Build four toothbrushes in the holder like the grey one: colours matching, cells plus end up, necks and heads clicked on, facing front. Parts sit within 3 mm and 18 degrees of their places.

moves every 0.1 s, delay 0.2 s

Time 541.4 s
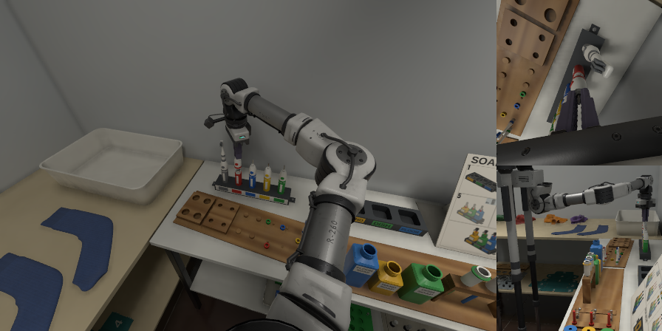C541 R491616395500600500466500594007e547567323

R500513500
R500512500
R500510500
R500510500
R500510500
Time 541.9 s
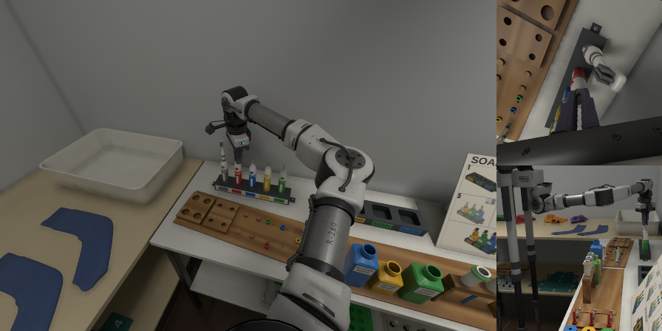C541 R491622395500600500466500594007e547570323

R500513500
R500515500
R500515500
hold
hold
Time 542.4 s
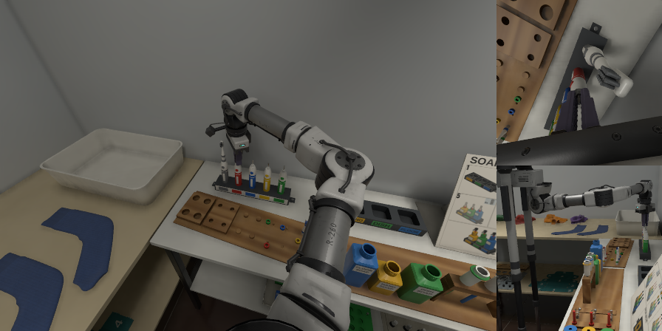C540 R490622396500600501466499594007e548571324

R501507500
R501501500499500500513
R500500500
R500500500
hold
hold
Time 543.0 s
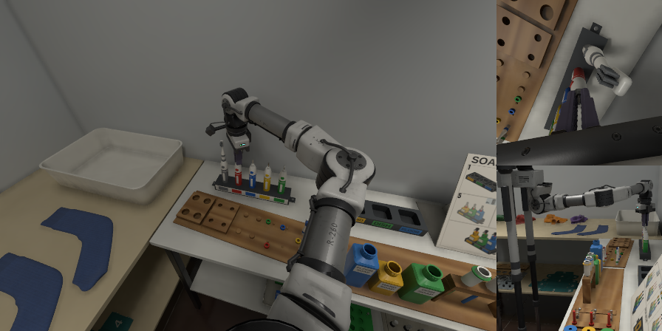C541 R491622395500600500466500594016e548570323

hold
R500492500
R500483499
R502474496
R506471490500501500508
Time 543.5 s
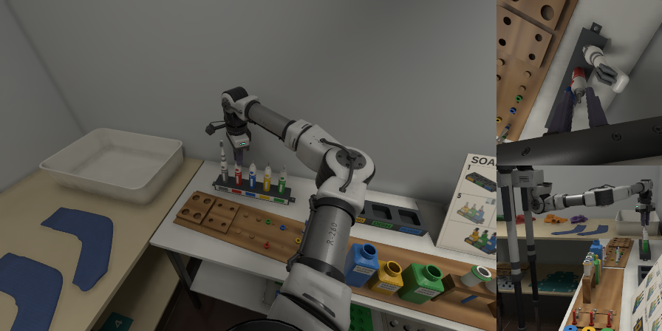C541 R491619395500600500466500594020e547569323

R515476477499504500500
R523487465499509500500
R526500461499514500500
R524512464500517500500
R521526467499518501500
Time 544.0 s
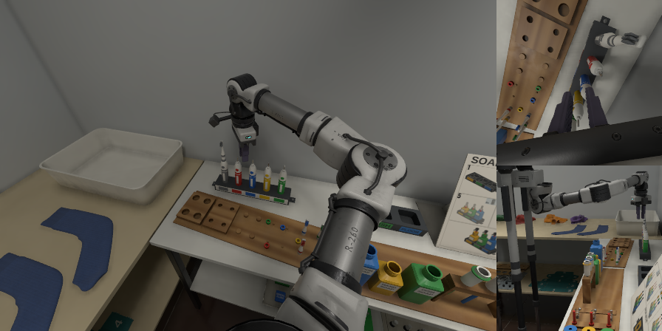C541 R499609382500600500477500597029e559564315

R520537469499518501500
R520542469499517500500e528524475
R520543470500515500500e525523475
R520543470499513500500
R519542471499510500500
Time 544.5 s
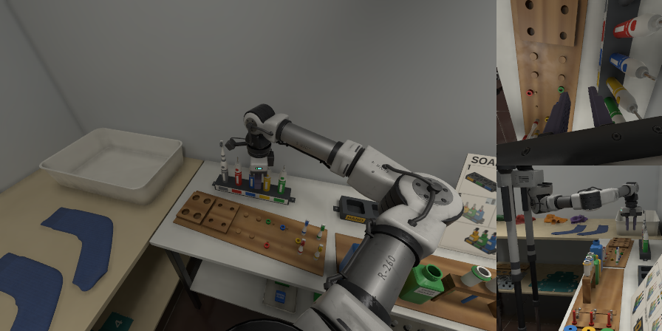C541 R511629365500600500510500600028e574572301

R515540475500506500500
R511537482
R507528489
R504517493
R502508496
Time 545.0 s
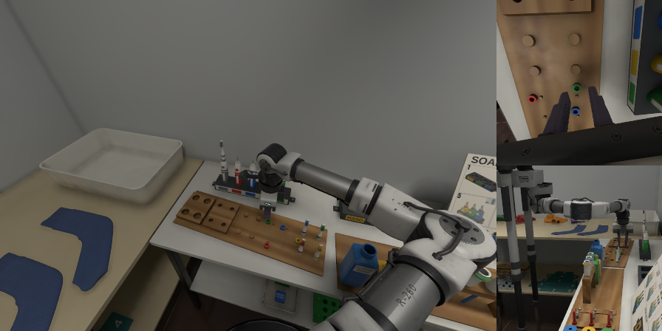C541 R517646356501600500517499598028e582581291

hold
hold
hold
R501507501
R502514501
R501515501
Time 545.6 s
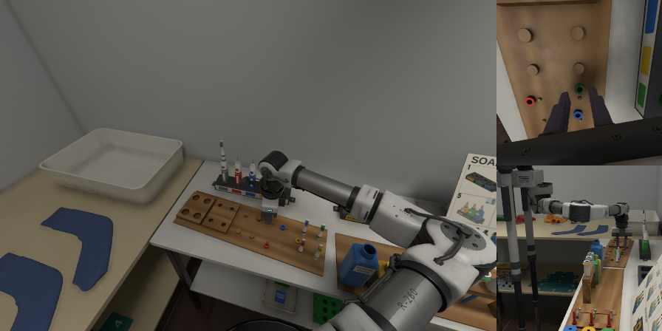C541 R518650355501600500517500598028e582582290

R500511500500500501500
R500507500
R500503500
hold
R500499500500500500472
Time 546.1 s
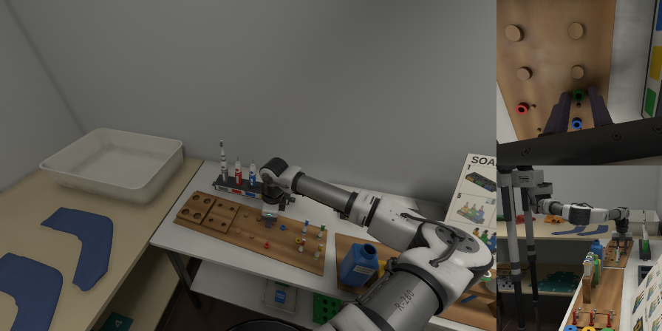C541 R518655355500600500517500598028e582585290

hold
R500500500
hold
hold
hold
hold
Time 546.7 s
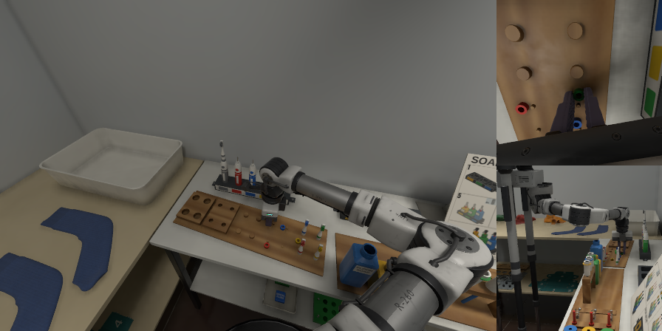C541 R518654355500600500517500598016e582585290

hold
R500492500
R500482500
R500466500e501485500
R501454501
R503448507500500499500
R506447514500499499500
R507447517500496500500
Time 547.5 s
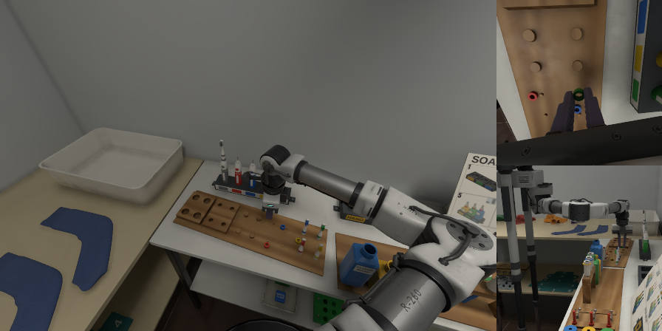C541 R518638355500600500517500598016e582576290

R508448518500494500500
R508455518500491500500
R508464518500488499500
R509477520500485499500
R510487522500483500500
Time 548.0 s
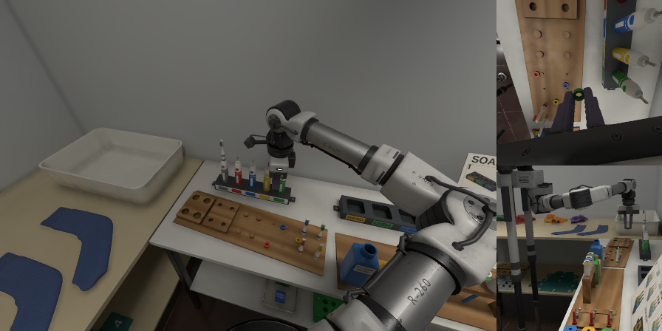C541 R522613364500600500507500600016e578564293

R511494523500482500500
R512498524500482500500
R513503527501483499500
R513507529501486499500
R511509524500491500500
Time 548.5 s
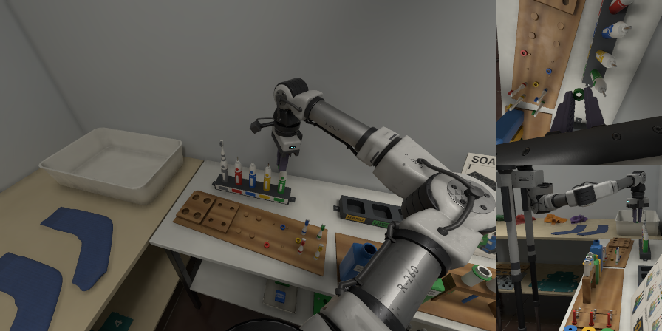C541 R528608377500600500473500596016e574564299

R507509515
R504506507
hold
hold
hold
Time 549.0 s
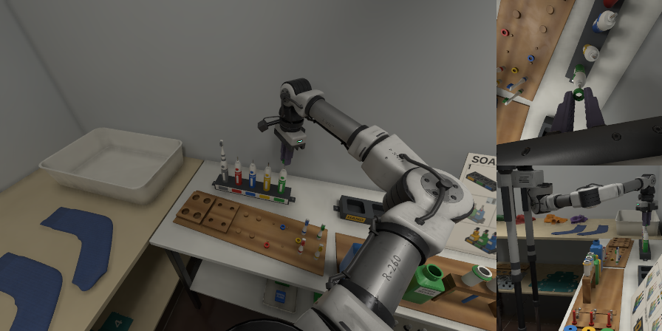C541 R531611384500600500466500594016e572566303

hold
R500504500
R500509500
R500515500
R500517500
R500516500
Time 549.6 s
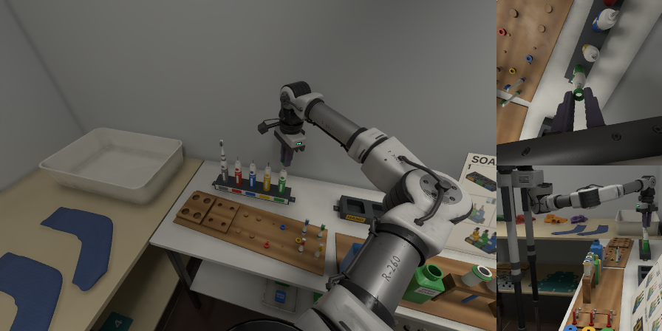C541 R531616384500600500466500594016e572568303

R500512500
R500509500
R500507500
hold
hold
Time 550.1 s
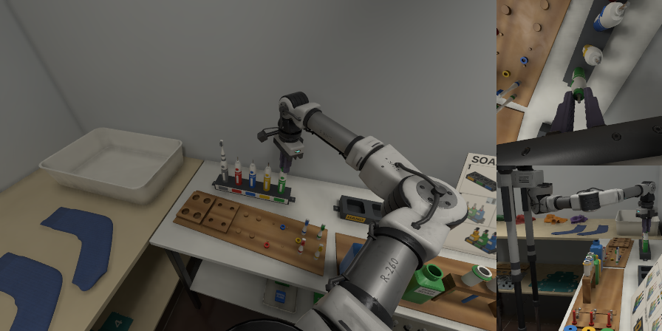C541 R531621384500600500466500594016e573571303

R500501500500500500510
hold
hold
hold
hold
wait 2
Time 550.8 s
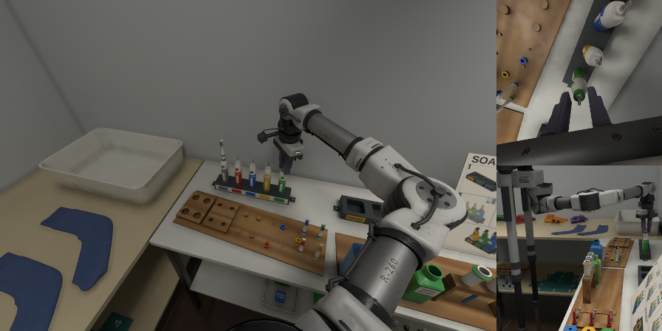C541 R531621384500600500466500594026e573571303

hold
R500492500
R500483499500500500503
R501473495
R503470487
R505477470500497500500e516492478
R508489455500493500500e524499467
R509507449500490500500e527507461
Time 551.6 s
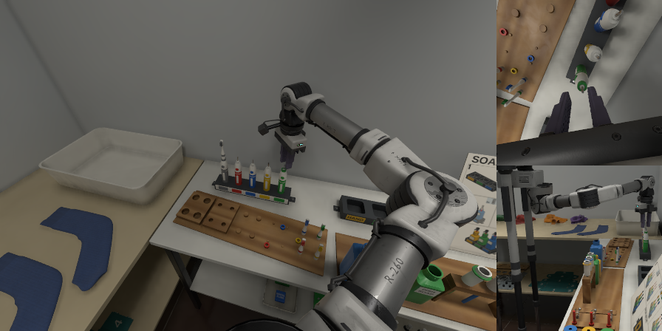C541 R532610378500600500464500593029e575566298

R509521450499488500500e525514461
R508532453499487500500e523521461
R508537455499487500500
R507539457499489500500
R507538458499491501500
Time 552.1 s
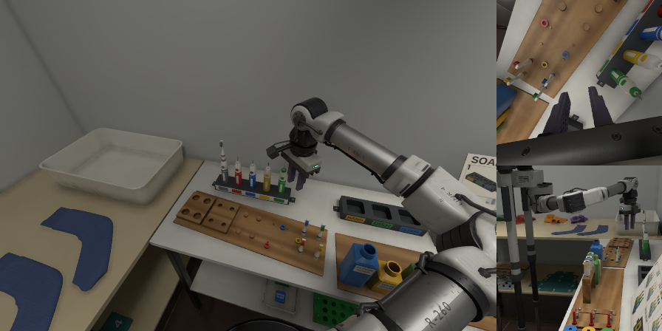C541 R537618356500600501448499585029e588573278

R506536462499494501500
R506534468
R503536482
R501537493
R500530499
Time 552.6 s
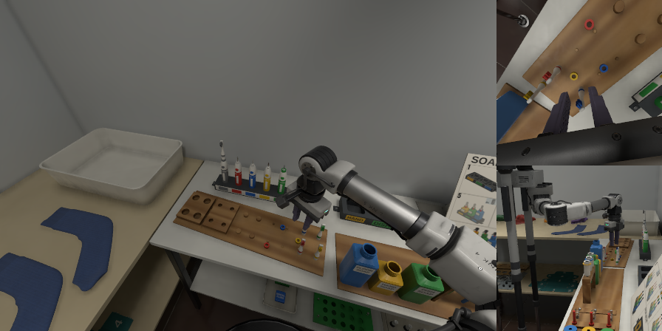C541 R540637337500600500439500579029e593584261

R500520500e500513498
R500509500
R500503500
hold
hold
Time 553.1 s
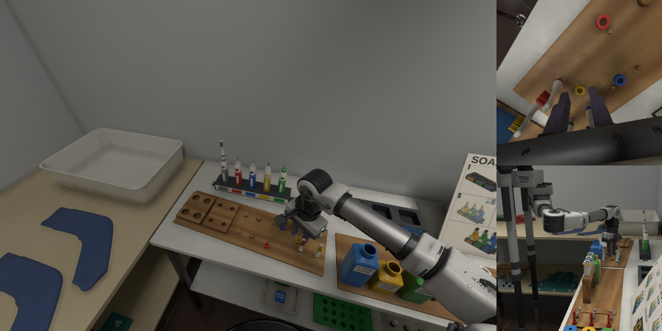C541 R540648336500600500439500579029e592589261

R501503502
R502507503
R501512502
R500513500
R500510500
R501507500
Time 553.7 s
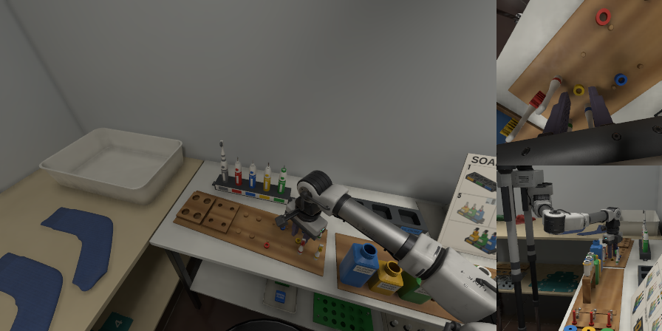C541 R541652337500600500439500579029e592591261

hold
R500501500
R500500500500499500471
hold
R500500500500500500500
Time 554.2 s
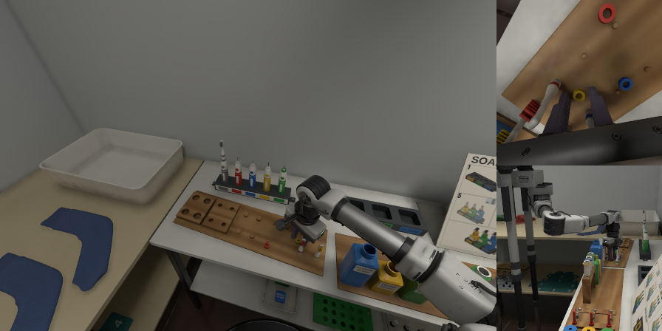C541 R541654337500600500439500579029e592591261

hold
hold
hold
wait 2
R499493501
R497485503
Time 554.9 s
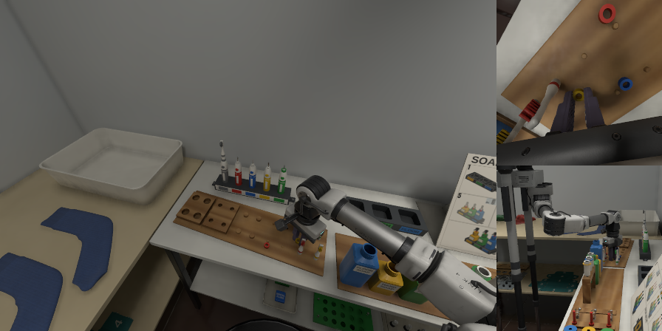C541 R541654337500600500439500579016e592591261

R491474510
R485468519500501500500
R481463526500503500500
R482461529500504500500
R483460530500506500500e488482535
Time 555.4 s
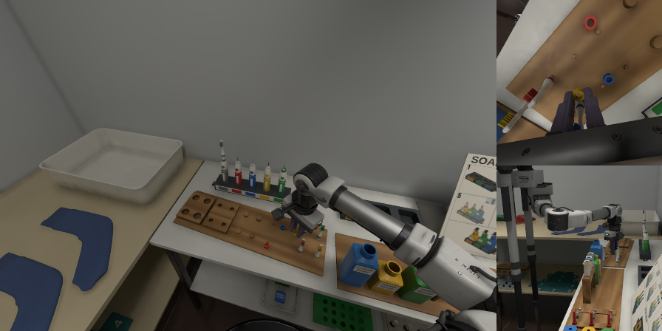C541 R536643342500600500439500580016e590585271

R484460531501507500500
R486460532501508500500
R487460532500509500500
R487461533500509500500
R487464534501509499500
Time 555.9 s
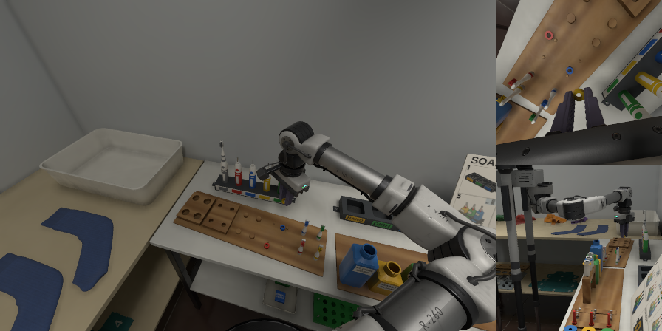C541 R528622358500600500449500586016e583574288

R486473540501509499500
R486485545501509500500
R487498544501507500500
R489507537501504500500
R493509525
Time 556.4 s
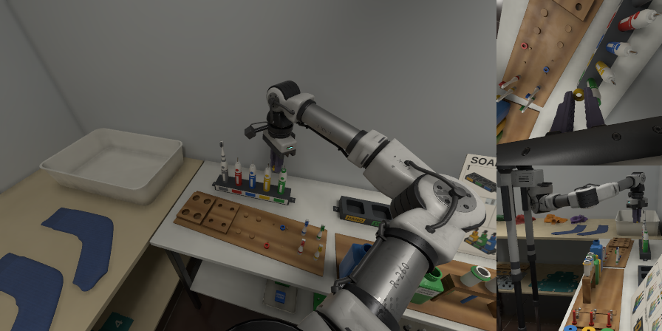C541 R520609380500600500465500594016e570566305

R497509515
R499506506
hold
hold
R501500500
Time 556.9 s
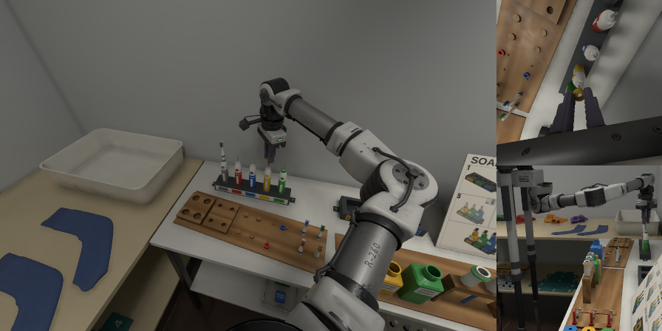C541 R517612387500600500466500594016e565568310

hold
hold
R500504500
R500509501
R501515501
R501518500
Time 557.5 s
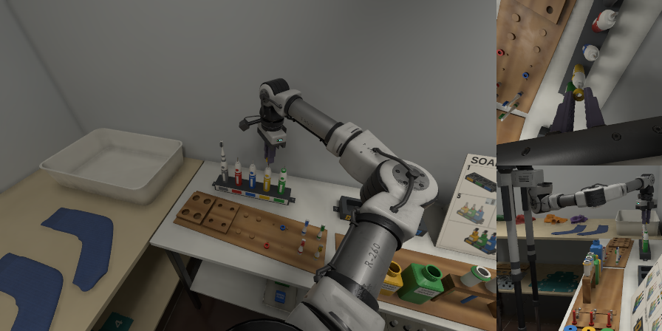C541 R518613387500600500466500594016e565568310

R501516500
R500511500
R500508500
R500507500
R500504500
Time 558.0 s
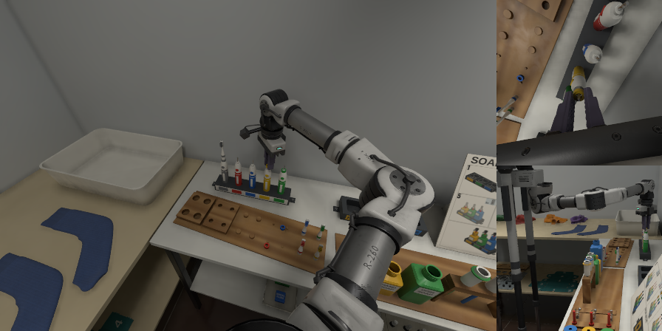C541 R518621388500600500466500594016e566572310

hold
hold
R500501500
R500501500500500500510
hold
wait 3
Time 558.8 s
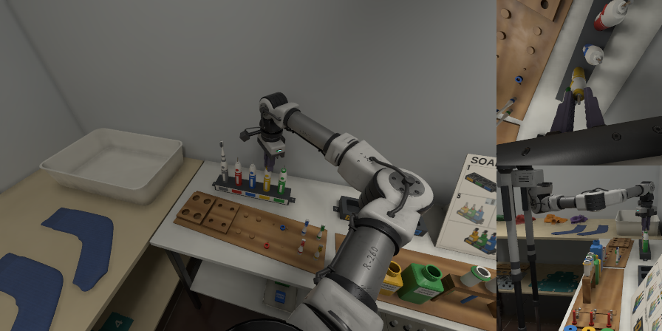C541 R518622388500600500466500594016e566572310

hold
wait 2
R500492500
R500483499500500500503
R501473495
R503470489500501500500
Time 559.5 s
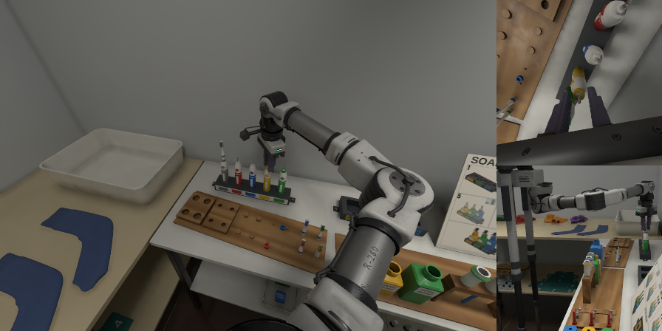C541 R518619387500600500466500594026e566571310

R508476476500506500500
R511486464500511500500e522495475
R512497462499515500500e524501472
R510505466499518500500e520504476
R509518470499518500500
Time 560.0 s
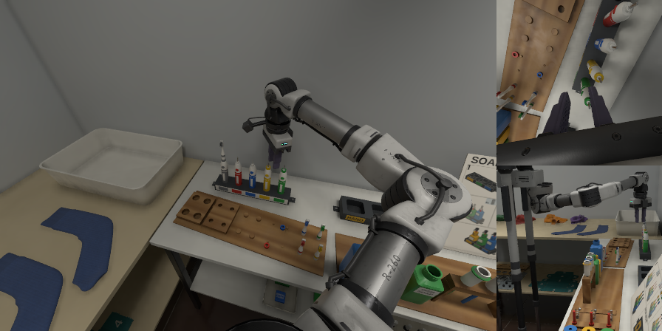C540 R522608375500600501478499598029e574566301

R508529472499517501500
R508540473500516501500
R508546474500514500500
R508549474499511500500
R507549475499509500500
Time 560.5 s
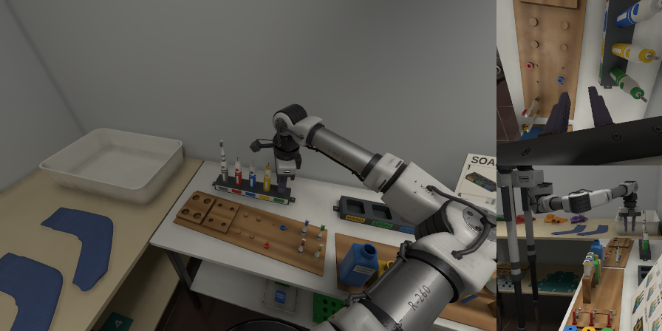C541 R526625360500600501508499600029e583574288

R506546478500506501500
R505540482
R504529488
R502518493
R501508497
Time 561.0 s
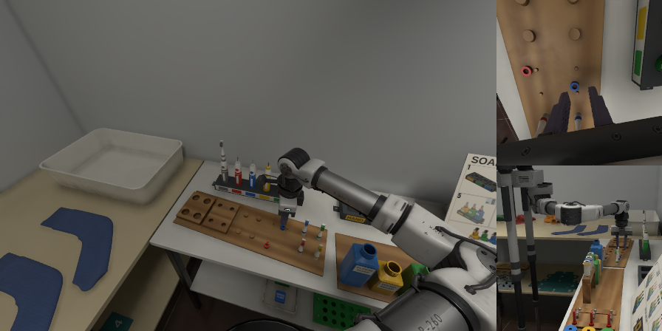C541 R530646350500600500517500598029e587584279

hold
hold
hold
R499507500
R499514499e500510499
R499516499e499511500
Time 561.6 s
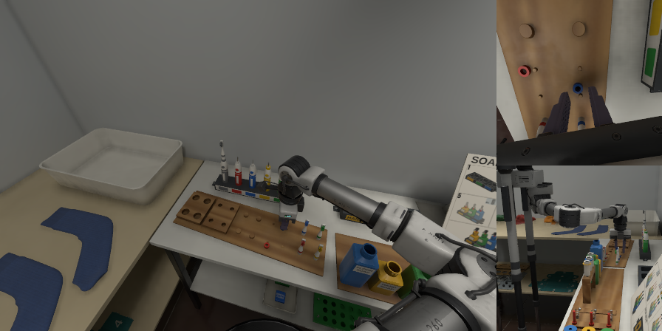C541 R530649350500600500517500598029e588586278

R500512499e499508500
R500506500
hold
R500500500
R500500500500500500471
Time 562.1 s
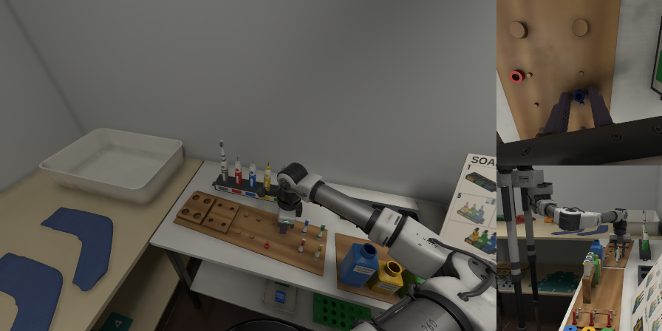C541 R530654349500600500517500598029e587589278

hold
hold
hold
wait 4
R499492500
R498481503
